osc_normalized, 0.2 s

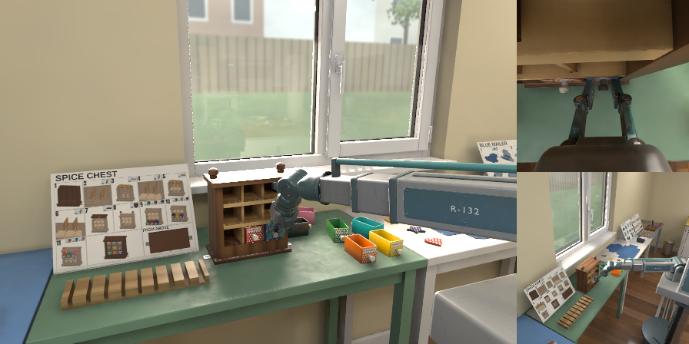R 717 267 881, 57 1 -82, 2 -100 0, 29. Base. Camera -249 652 1318, 92 -31 -23, -32 -95 0

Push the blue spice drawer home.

[-0.136, -0.008, 0.051, 0.000, 0.000, 0.000, 0.41, 0.000, 0.000, 0.000]
